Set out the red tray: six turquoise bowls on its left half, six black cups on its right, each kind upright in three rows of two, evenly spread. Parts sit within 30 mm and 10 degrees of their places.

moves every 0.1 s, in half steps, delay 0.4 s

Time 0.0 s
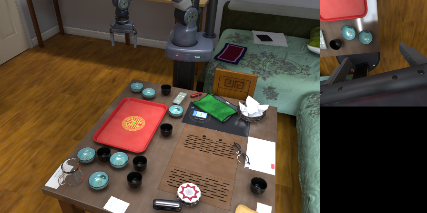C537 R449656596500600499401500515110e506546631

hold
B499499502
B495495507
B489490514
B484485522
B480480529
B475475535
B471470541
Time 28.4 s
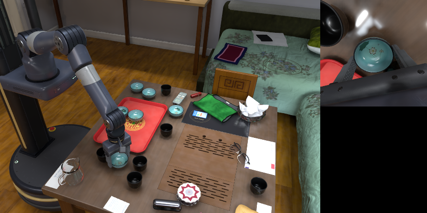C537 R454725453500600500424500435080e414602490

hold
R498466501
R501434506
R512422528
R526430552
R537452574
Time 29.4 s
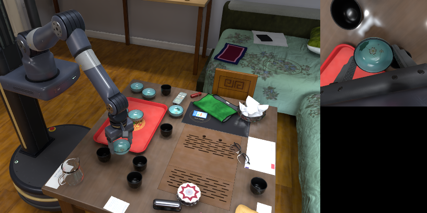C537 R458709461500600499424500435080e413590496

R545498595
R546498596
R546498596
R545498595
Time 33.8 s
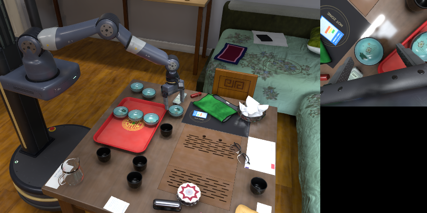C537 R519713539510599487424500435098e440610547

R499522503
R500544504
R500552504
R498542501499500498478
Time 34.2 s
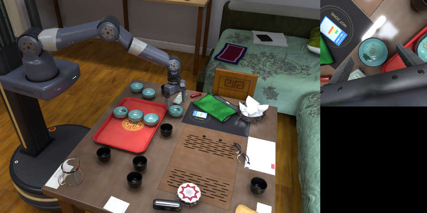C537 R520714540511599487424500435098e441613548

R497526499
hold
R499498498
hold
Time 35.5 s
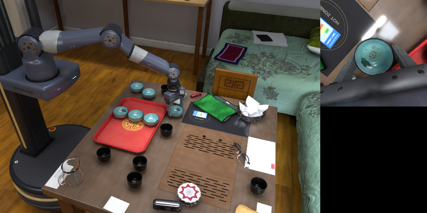C537 R521725541511598487424500435081e442623549

R478426502500514500500
R455428504500522500500
R429446507500526500500
R411474508501526502500
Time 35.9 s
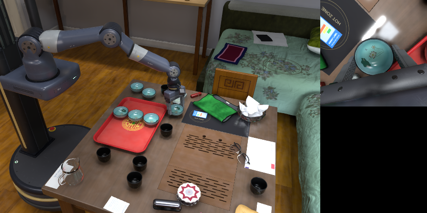C537 R521721541511598486423500436081e442621549

R411504508501526502500
R423522508500524500500
R449532506500518500500
R476528503500512500500
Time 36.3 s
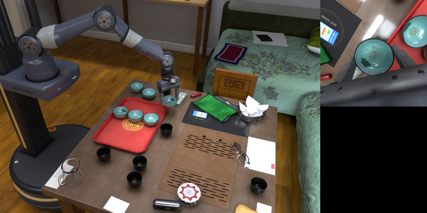C537 R509709542509598485414500449081e438602550

R493518500
R497504499500502500500
hold
hold
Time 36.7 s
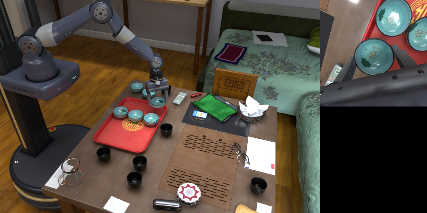C537 R496714543507598484407500463081e434594551

R499514498
R499530498
R497536499
R497530499
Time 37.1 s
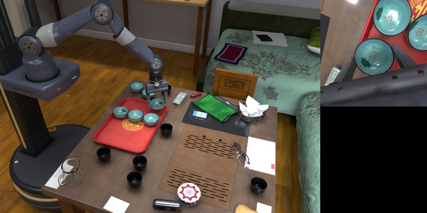C537 R495715543506598484406500465081e435595551

R497522499
R499512498500500500517
R499504498
hold
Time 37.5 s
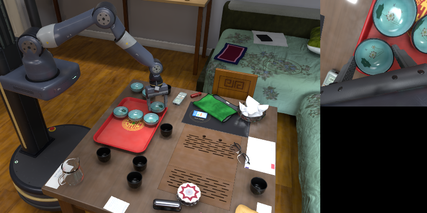C537 R495722543506598484406500465081e437599551

hold
hold
hold
R496466505503498501500
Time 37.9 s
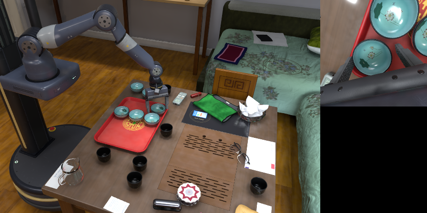C537 R495724543506598484406500465098e438602551

R492434514504496502500
R484432546507492503500
R474452580510488505500
R466474601510488505500
R462490606510488505500
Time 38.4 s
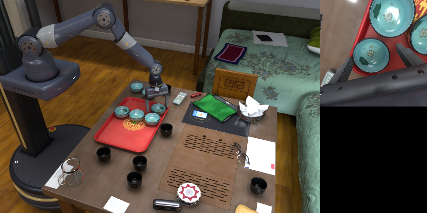C537 R495720544506599485407501464098e437600551

R463498608510488505500
R466502601513488506500
R472510576510492505500
R481514549507494503500
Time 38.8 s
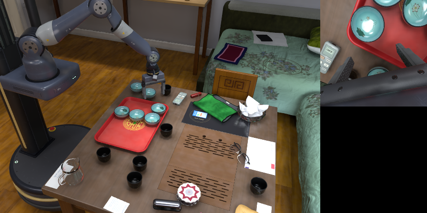C537 R489711562504600492410500457098e432590558

R490508522
hold
R499498498
hold
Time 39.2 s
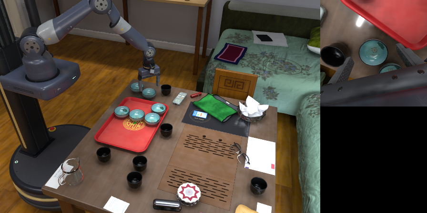C537 R483713581500600499413500450098e430589568

R500502500
R499522503
R499544506
R498550504
R498542501500500500478
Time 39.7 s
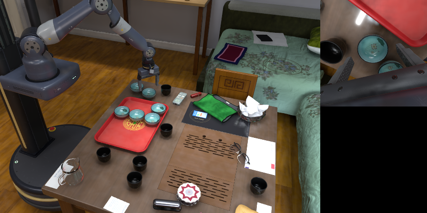C537 R482714583500600500414500449098e430590569

R497526499
hold
R499500498
hold
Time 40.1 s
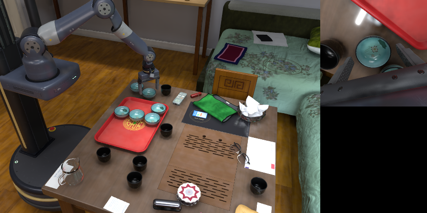C537 R482721584500600500414500449098e433596570

hold
R499472498500500500493
R496442498500500500504
R483424485502502499500
R465426470500506500500
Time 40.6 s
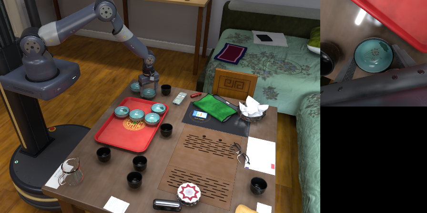C537 R482725584500600500414500449081e434599571

R448448455500506500500
R434474442500504500500
R427490435500506500500
R428498437
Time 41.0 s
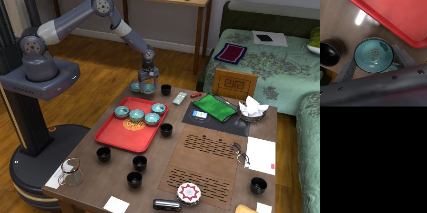C537 R481715582500600500414500450081e430590569

R432510441498504501500
R439524448499506503500
R463530467
R483530485500502500500
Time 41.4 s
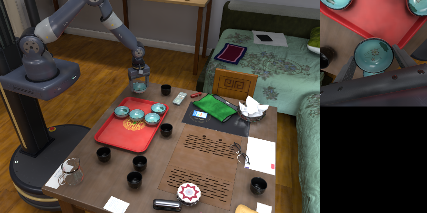C537 R468708571501600500411501454081e424578562

R492518495
hold
hold
R500514500
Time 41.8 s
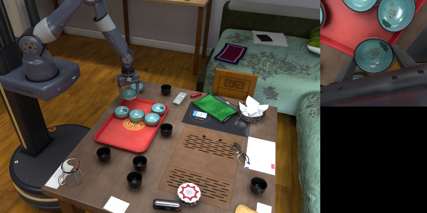C537 R457713560500600500410500456081e424576556

R500532500
R499538498
R499530498
R499520498
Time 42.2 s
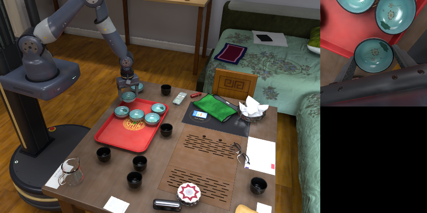C537 R456715559500600500410500457081e425578556

R499512498500500500517
R499504498
hold
R497500499
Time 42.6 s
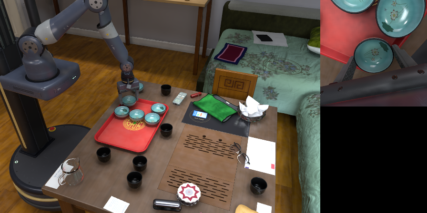C537 R456723559500600500410500457081e429584556

hold
hold
hold
R500464504
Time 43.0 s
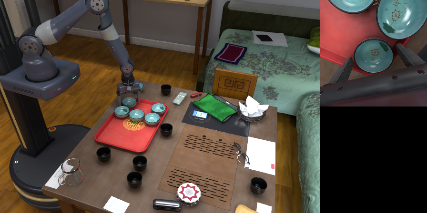C537 R456724559500600500410500457098e430586556

R501434513
R510432546
R516454579
R520474601
R522490607
